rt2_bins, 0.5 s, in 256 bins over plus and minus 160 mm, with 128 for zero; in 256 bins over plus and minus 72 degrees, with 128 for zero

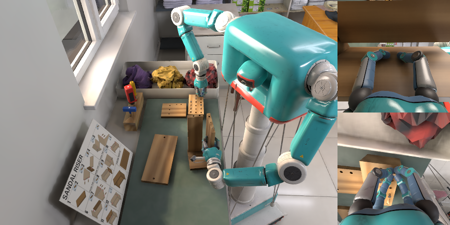R 97 -407 71, -1 0 -100, -40 92 1, 3, tips 0 -8 123, 9 0 123, 0 9 123, -7 0 123. L 288 -8 153, -42 -91 -1, 63 -30 72, 19, tips 0 18 122, 19 0 122, 0 -14 122, -13 0 122. Base. Camera 755 663 1090, -27 -68 -68, -90 43 -7

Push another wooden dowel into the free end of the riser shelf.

0 129 129 138 128 128 128 255 128 128 128 128 128 128 128 128 128 128 128 128 128 128 128 128 128 128 248 128 128 128 128 128 128 128 128 128 128 128 128 128 128 128
